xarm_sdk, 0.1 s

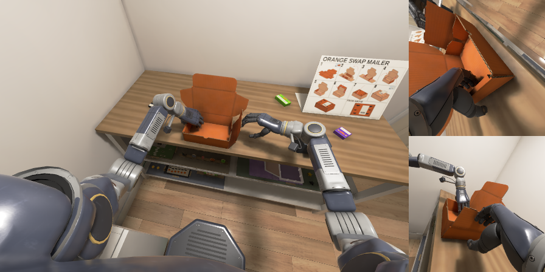R 556 -92 106, 10 62 -78, 37 71 60, 50, tips 15 14 125, 21 79 125, 4 79 125, -13 80 122, -27 82 109. L 607 190 26, 42 19 -89, -10 98 16, 59, tips 14 -9 125, 21 -83 125, 4 -84 125, -12 -85 122, -28 -87 109. Base. Head 12 53. Camera 105 15 616, 59 12 -80, 20 -98 0
right.set_servo_cartesian([555.7, -92.4, 106.0, 142.4, -9.1, 159.1])
right.set_gripper_position(445)
right.move_thumb(15.0, 13.9, 124.6)
right.move_index(20.6, 78.9, 124.7)
right.move_middle(4.0, 79.5, 125.3)
right.move_ring(-12.5, 80.1, 121.7)
right.move_little(-27.4, 82.1, 108.9)
left.set_servo_cartesian([606.6, 190.1, 26.4, 169.5, 25.7, -179.0])
left.set_gripper_position(526)
left.move_thumb(14.5, -9.0, 124.8)
left.move_index(21.5, -82.7, 125.5)
left.move_middle(3.7, -84.1, 125.5)
left.move_ring(-12.4, -85.1, 121.7)
left.move_little(-27.5, -87.2, 109.1)
base.move(0.0, 0.0, 0.0)
head.move(11.6, 52.8)

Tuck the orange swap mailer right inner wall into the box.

right.set_servo_cartesian([565.0, -62.9, 111.0, 142.6, 0.7, 165.6])
right.set_gripper_position(446)
right.move_thumb(15.0, 14.0, 124.6)
right.move_index(21.6, 80.9, 125.7)
right.move_ring(-12.5, 79.9, 121.7)
right.move_little(-27.5, 82.1, 108.9)
left.set_servo_cartesian([604.7, 189.1, 20.0, 169.0, 25.1, -179.5])
left.set_gripper_position(567)
left.move_thumb(14.6, -9.1, 124.9)
left.move_index(24.5, -92.7, 124.5)
left.move_middle(3.8, -84.3, 125.5)
left.move_ring(-12.3, -85.3, 121.7)
left.move_little(-27.6, -87.3, 109.0)
